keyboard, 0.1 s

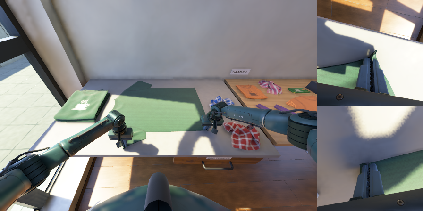R 296 605 476, 0 98 21, -100 0 0, 2. L -188 606 364, 0 100 0, -100 0 -1, 3. Base. Head 0 41. Camera 1420, 0 66 75, 100 0 0

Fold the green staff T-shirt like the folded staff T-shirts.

R> x2 L> x3
